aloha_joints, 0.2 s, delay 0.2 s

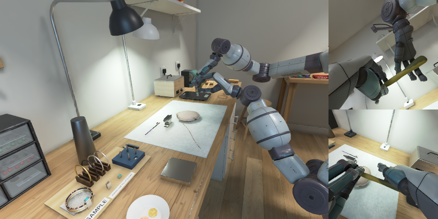R joints 103 33 -50 102 64 -97 59, 775 -57 143, -29 25 -92, 96 4 -29, 0, tips 84 118 98, 34 101 129, 7 106 138. L joints 55 12 -29 125 -43 -48 45, 787 53 178, 93 3 -37, -37 -1 -93, 7, tips 22 -41 153, 33 -70 154, 10 -68 153. Torso joints 270. Base. Camera 520 950 426, 45 -81 -38, -88 -47 -6
[0.953, 0.211, -0.508, 2.186, -0.744, -0.834, 0.785, 0.06, 0.022, -0.041, 0.153, 0.033, -0.070, 0.154, 0.010, -0.068, 0.153, 1.798, 0.579, -0.872, 1.784, 1.118, -1.688, 1.036, 0.00, 0.084, 0.118, 0.098, 0.034, 0.101, 0.129, 0.007, 0.106, 0.138, 0.270, 0.000, 0.000, 0.000]

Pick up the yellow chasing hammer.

[0.953, 0.211, -0.508, 2.187, -0.744, -0.834, 0.785, 0.00, 0.024, -0.071, 0.142, 0.031, -0.058, 0.149, 0.008, -0.056, 0.148, 1.759, 0.580, -0.890, 1.805, 1.093, -1.674, 1.041, 0.00, 0.083, 0.118, 0.098, 0.034, 0.101, 0.129, 0.007, 0.105, 0.138, 0.270, 0.000, 0.000, 0.000]
